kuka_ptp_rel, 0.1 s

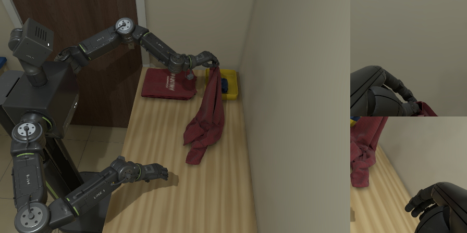R joints 78 70 -86 119 63 -44 29, 515 -220 271, 13 7 -99, 86 49 14, 53, tips 13 7 104, 17 72 105, 4 72 105, -11 73 102, -23 74 92. L joints 112 36 -120 81 22 -61 101, 748 287 451, 65 30 -70, -64 -29 -71, 0, tips 16 -42 102, 17 -52 106, 3 -37 102, -11 -39 102, -24 -41 92. Torso joints 822. Base. Camera 628 -743 1265, -4 65 -76, 100 7 1

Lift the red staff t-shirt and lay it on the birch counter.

R: PTP_REL {A1 -0.52, A2 -0.05, A3 0.35, A4 -0.08, A5 -0.20, A6 0.05, A7 -0.03}
R: GRIP(52.4)
L: PTP_REL {A1 -0.24, A2 0.15, A3 0.14, A4 0.06, A5 -0.26, A6 -0.01, A7 0.05}
SET_torso({t1 -8.6})
